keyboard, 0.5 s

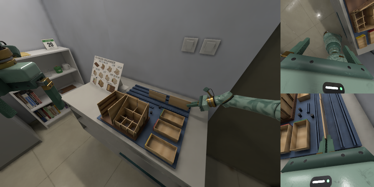R 349 477 480, -67 62 41, 52 0 85, 3. L -293 194 182, 0 100 0, 97 0 24, 110. Base. Head -14 38. Camera 555, 0 61 79, 100 0 0

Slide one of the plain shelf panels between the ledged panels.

R> a48 r70 s15 k1 e7 j8 x3
